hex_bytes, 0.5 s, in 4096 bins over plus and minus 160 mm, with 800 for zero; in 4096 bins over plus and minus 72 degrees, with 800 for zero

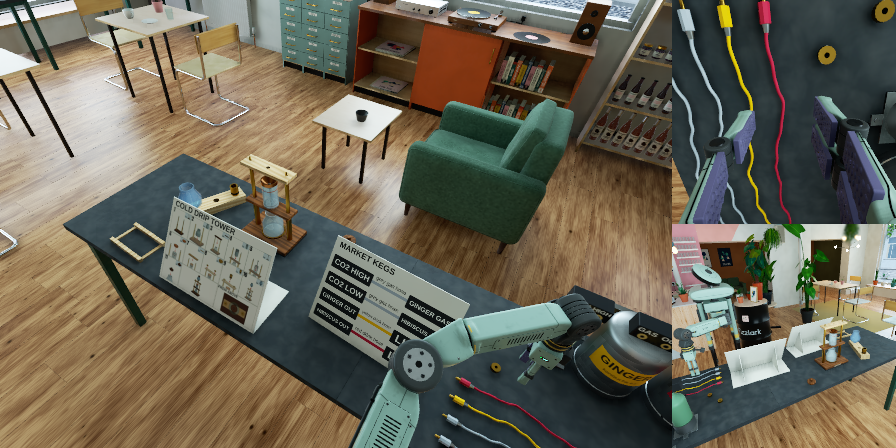R 533 893 421, 0 100 -1, 58 1 81, 50. Base. Camera 1073, 3 69 72, 100 -5 0

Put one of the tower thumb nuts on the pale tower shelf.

99FA7BC8D7FA801733945800800800
